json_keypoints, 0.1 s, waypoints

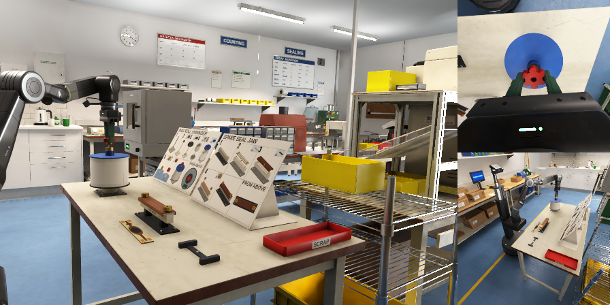R 554 340 226, 1 0 -100, -2 100 0, 44. Base. Camera 153 -1117 350, 56 82 -11, 83 -56 3
{"arm": {"points": [553.7, 339.6, 346.2, 555.1, 308.1, 226.1, 553.8, 371.9, 226.3]}, "base": [0.0, 0.0, 0.000]}

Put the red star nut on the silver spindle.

{"arm": {"points": [553.0, 340.4, 343.1, 553.5, 313.3, 223.2, 552.4, 367.0, 223.1]}, "base": [0.2, 0.7, -0.001]}
